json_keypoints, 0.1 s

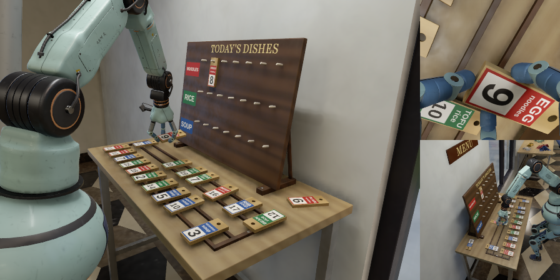R 415 391 859, 14 25 -96, 99 1 15, 44, tips 0 -25 144, 30 14 146, -29 14 146. Base. Camera -85 -668 1201, 54 79 -29, 82 -57 1
{"arm": {"points": [398.2, 361.5, 973.6, 383.9, 391.1, 853.8, 447.0, 391.8, 863.5], "thumb": [0.0, -24.7, 144.0], "index": [29.6, 14.3, 146.0], "middle": [-28.7, 14.2, 145.5]}, "base": [0.0, 0.0, 0.000]}

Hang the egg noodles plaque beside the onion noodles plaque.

{"arm": {"points": [397.2, 329.5, 1009.7, 408.5, 371.4, 895.2, 454.7, 370.4, 909.7], "thumb": [0.0, -21.7, 143.0], "index": [10.2, 10.5, 140.4], "middle": [-10.7, 11.2, 139.5]}}
